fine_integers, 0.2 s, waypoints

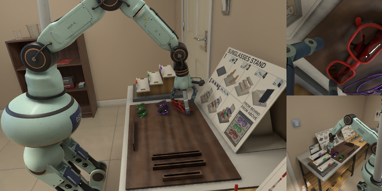R 590 14 35, 15 8 -98, -94 -29 -17, 114, tips 0 -26 146, 75 40 144, -74 39 145. Base. Camera 386 -872 473, 0 92 -40, 100 -3 -9
59002,1428,3512,-24031,17615,-1134,11391,0,-2617,14642,7517,3990,14449,-7372,3941,14523,0,0,0

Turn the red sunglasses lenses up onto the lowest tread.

58896,1520,6112,-24031,17613,-1151,9875,0,-2639,14647,6402,3851,14818,-6207,3693,14948,18,3,-1
